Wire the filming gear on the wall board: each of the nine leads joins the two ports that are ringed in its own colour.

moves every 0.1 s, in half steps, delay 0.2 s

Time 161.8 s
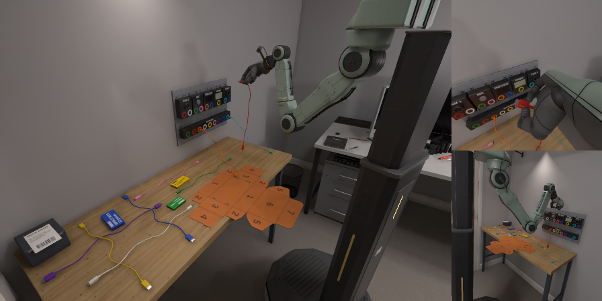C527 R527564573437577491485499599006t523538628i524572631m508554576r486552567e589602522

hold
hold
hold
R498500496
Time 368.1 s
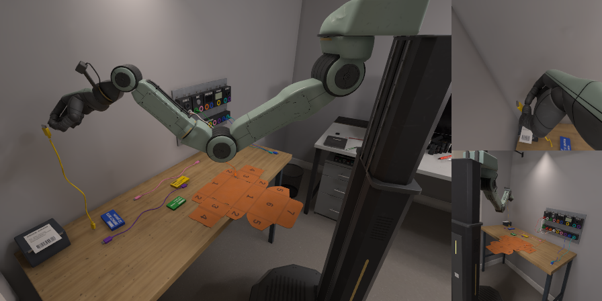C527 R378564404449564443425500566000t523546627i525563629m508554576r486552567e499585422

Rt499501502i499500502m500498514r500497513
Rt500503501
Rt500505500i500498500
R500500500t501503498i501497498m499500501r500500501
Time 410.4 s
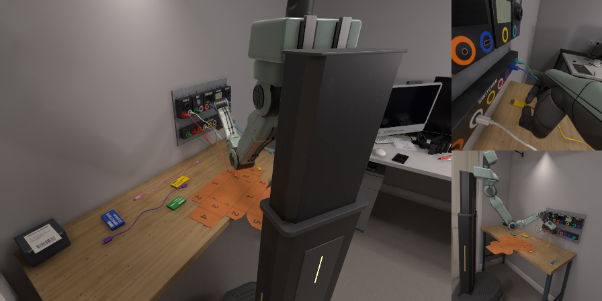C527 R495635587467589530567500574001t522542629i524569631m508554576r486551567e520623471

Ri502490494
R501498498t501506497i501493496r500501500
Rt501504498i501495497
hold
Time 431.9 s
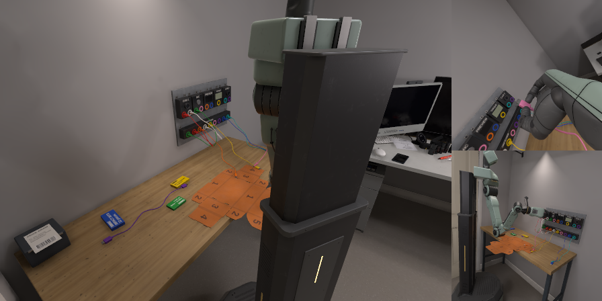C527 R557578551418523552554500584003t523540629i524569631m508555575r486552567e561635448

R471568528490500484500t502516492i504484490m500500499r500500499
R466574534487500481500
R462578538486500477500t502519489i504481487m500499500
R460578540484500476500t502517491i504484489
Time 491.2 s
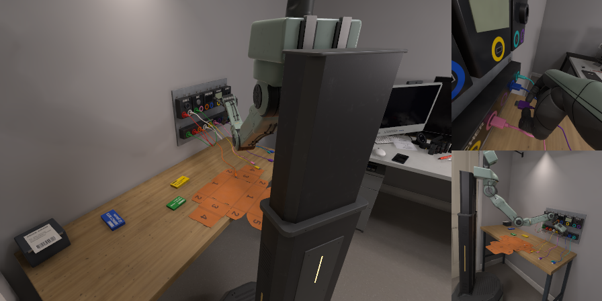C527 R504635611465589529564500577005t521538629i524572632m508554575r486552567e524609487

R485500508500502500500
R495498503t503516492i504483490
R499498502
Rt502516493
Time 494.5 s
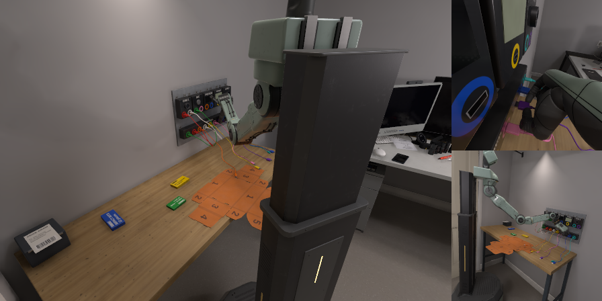C527 R500634615465588531567500575005t519539629i524571633m508554575r486552567e521604490

R486500507
R485500508500500500500
R484500510
R484502510
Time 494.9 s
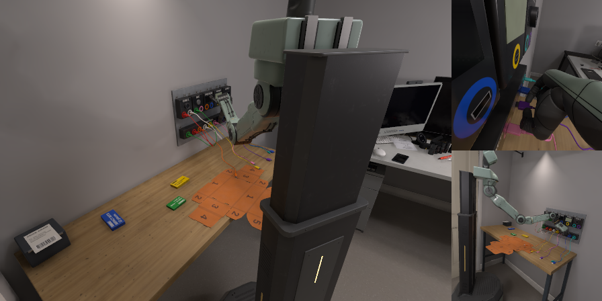C527 R499634615466588531568500574005t519539629i524572633m508554575r486552567e520604490

hold
hold
hold
R488506505
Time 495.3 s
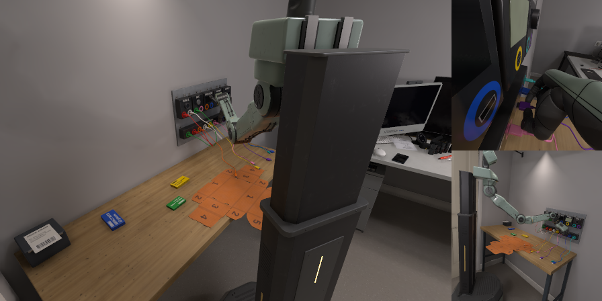C527 R499633615466588532568500573004t517539629i524572633m508554575r486552567e520603491

R486506507499502502500
R485508505500504506500
R483510507503504508500
R481510507503504508500
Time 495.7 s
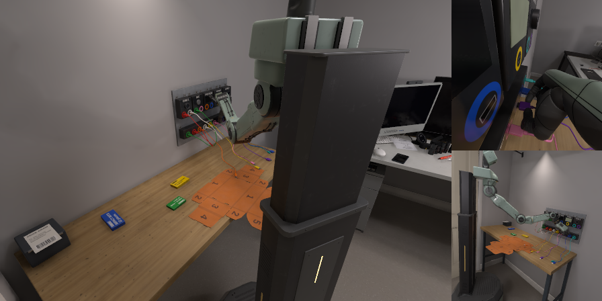C527 R499633615465588532569501573004t517540629i524572633m508554575r486552567e520603491

hold
hold
R486510507t509530482i507468475
hold
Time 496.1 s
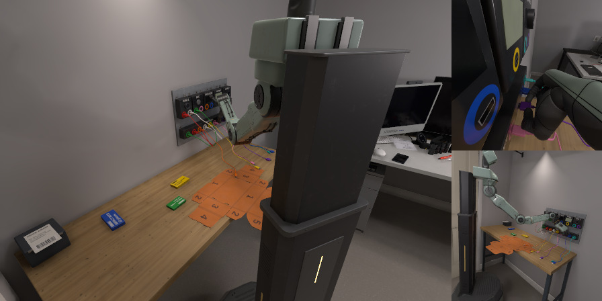C527 R498633616462586535570502571004t517540628i524572633m508554575r486552567e520604490

hold
R488510505
hold
hold
hold
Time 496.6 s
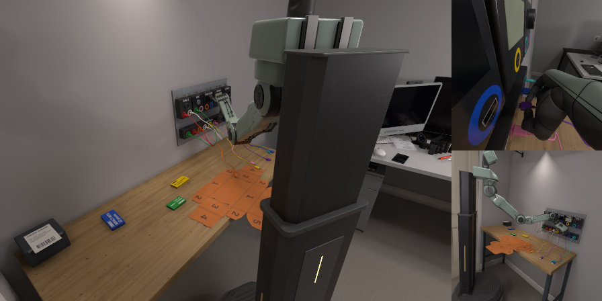C527 R497633616462586535570502571004t516540628i524572633m508554575r486552567e520604490

R486512507500502503500
R483512507503502505500
R483512507
R482514508502502501500
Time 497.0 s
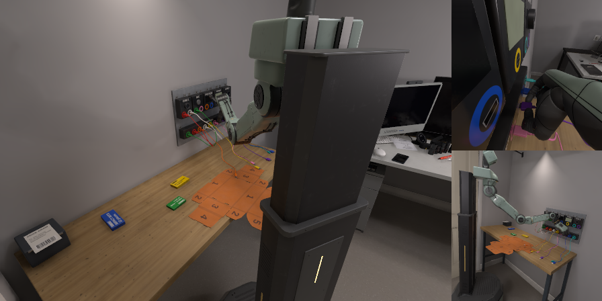C527 R497633616462585536571502570004t516540628i524572633m508554575r486552567e520604490

R482514508502502501500
hold
hold
hold
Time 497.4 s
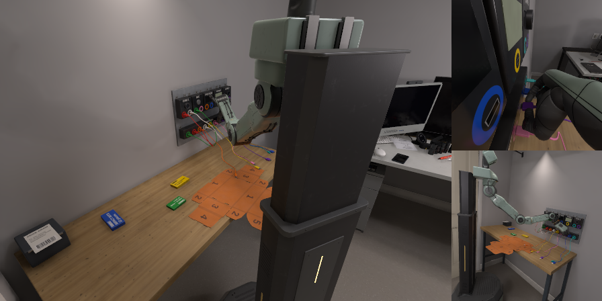C527 R496633616460584538572502570004t515540628i524572633m508554575r486552567e520604490

hold
R492506503t508521489i504477486
R497502500500500500500t502505498i501494497
R498500499t500499500i500501500
hold
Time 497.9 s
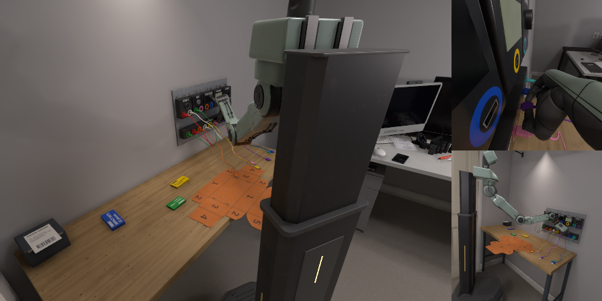C527 R497633616460584538572503570004t515540628i525572633m508554575r486552567e520605489

R497500497t500498500i500501500
R503500497498498499500
R520500486495490493500t500496500i500503499
R535500478492484488500t503493501i499506498m500499505r500498505
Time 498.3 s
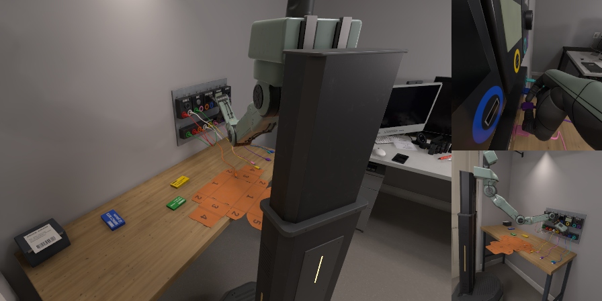C527 R496633616460584537571503570007t515538628i524574633m508554575r486552567e520605489

R529506482490480484500t505495500i499504498m500498509r500497507
R512512492490480484500t506499501m500499510r500498509
R501510498495488490500t504502500i500499499m500500508r500499507
R497504500m500500505r500499505
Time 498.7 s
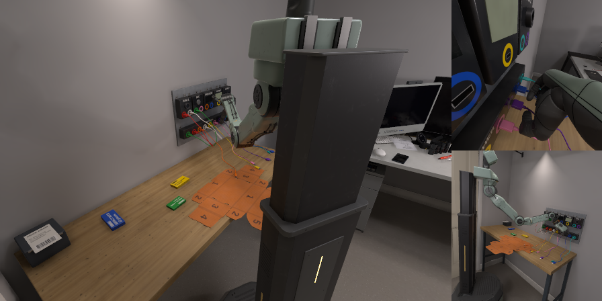C527 R502634612465590527561500579014t519533628i523579631m508552583r486549574e523607489

Rt501501500m500500504
R501498498500500500500r500500502
hold
hold
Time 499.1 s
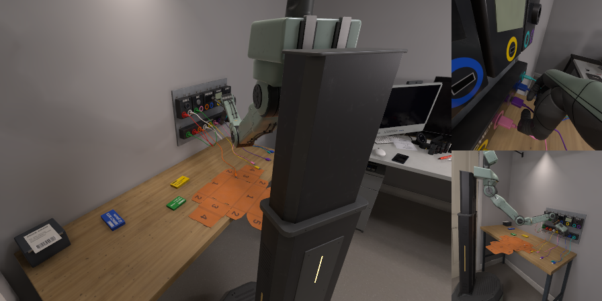C527 R502635612466591526560500580012t522535629i524578630m508552589r486548579e523607489

R497502500
Rt500503500i500496500
R500502500t500504500i500495500
Ri500495500
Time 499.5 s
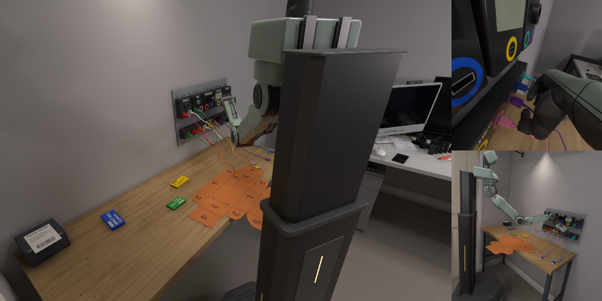C527 R502635612466591525560500580011t522535629i524577630m508552590r486549580e523607489

Rt501503500i501495500
Ri501495500
Rt500502500i500495500
Rt500502500i500495500
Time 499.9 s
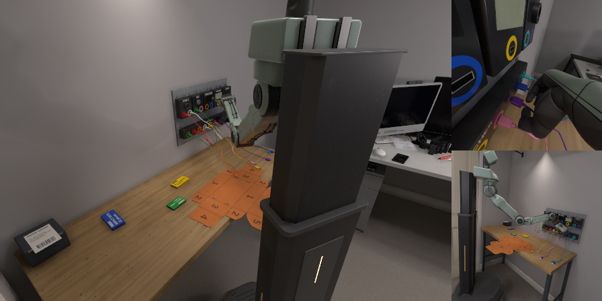C527 R502635612466591525560500580003t522539629i524571631m508552590r486549580e523607489

Rt500503500i501495500
Rt500504500i501495500
R495498503t500505500
R492498506t500505500i500498500
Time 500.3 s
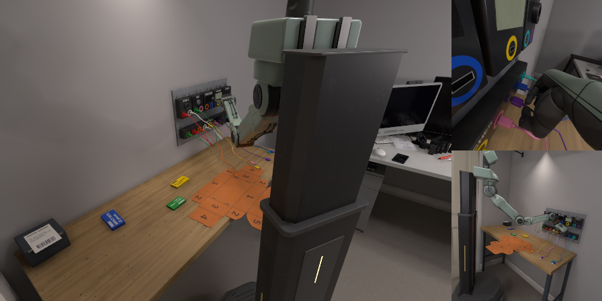C527 R502635612466591525560500580000t522542629i525565631m508552590r486549580e523607489

R491498508t500505499i500496499
R486498509t500505499i500495499
R484498510t500505499i500498499
R478498510t501506497i501495497
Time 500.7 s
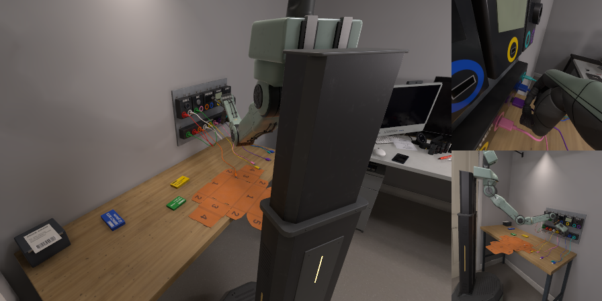C527 R502635613466591525560500580000t522546630i525564631m508552590r486549580e523605490

R472498510500498500500t503517489i504483489m500500497r500500497
R470496513t505527481i506474481m500499496r500500496
R471496512t506530477i507472477
Rt506529478i507472478m500500496r500500497
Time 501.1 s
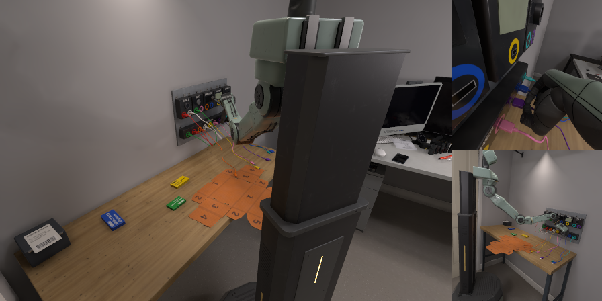C527 R501635614466591525560500580000t522548629i525563630m508552587r486549577e522603491

Rm500500496r500500497
Rm500500496r500500497
R477500509i507473479r500500497
R488500505t503519486i504482486m500500501r501500500
